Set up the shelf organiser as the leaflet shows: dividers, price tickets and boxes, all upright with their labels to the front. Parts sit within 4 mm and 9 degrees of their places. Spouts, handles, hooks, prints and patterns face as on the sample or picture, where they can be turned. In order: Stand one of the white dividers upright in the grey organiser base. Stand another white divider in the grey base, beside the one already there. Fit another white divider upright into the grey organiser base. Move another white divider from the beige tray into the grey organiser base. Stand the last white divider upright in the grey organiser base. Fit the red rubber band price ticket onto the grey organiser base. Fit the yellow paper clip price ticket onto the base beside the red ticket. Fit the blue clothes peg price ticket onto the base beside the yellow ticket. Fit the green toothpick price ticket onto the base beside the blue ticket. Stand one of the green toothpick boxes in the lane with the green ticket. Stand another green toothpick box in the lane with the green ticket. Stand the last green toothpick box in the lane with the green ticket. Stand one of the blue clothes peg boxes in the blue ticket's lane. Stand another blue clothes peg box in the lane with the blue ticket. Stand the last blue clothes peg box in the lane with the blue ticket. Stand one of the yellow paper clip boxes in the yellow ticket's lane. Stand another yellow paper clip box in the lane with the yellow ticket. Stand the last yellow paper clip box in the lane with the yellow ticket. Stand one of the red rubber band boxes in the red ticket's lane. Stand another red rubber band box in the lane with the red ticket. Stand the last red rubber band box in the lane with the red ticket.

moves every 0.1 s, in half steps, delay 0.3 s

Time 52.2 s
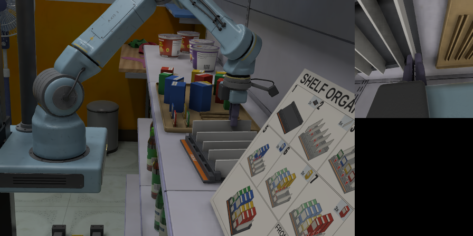C519 R540593517501600500480500598003e485510569

hold
R500500500
hold
R500500500500500500510
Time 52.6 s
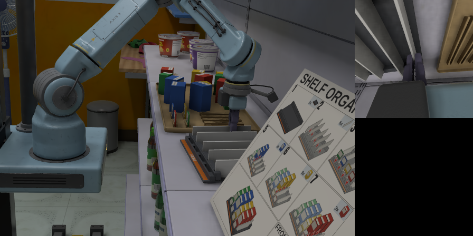C519 R540596517501600500480500598003e487511569

hold
hold
hold
R500498500
R501490496
